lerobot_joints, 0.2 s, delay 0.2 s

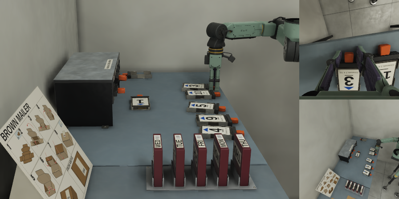R joints 88 92 -85 132 -85 92 -141, 556 -130 23, 0 0 -100, -10 99 0, 39. Torso joints 617. Base. Camera 412 1647 549, 23 -92 -32, -97 -24 0
{"j1.pos": 87.8, "j2.pos": 92.1, "j3.pos": -85.0, "j4.pos": 132.2, "j5.pos": -85.1, "j6.pos": 92.1, "j7.pos": -141.3, "grip.pos": 32, "t1.pos": 616.8, "forward.pos": 0.0, "left.pos": 0.0, "turn_left.pos": 0.0}

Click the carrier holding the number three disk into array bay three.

{"j1.pos": 87.8, "j2.pos": 91.9, "j3.pos": -85.5, "j4.pos": 132.1, "j5.pos": -85.4, "j6.pos": 91.9, "j7.pos": -141.2, "grip.pos": 10, "t1.pos": 616.8, "forward.pos": -0.1, "left.pos": 0.0, "turn_left.pos": 0.0}
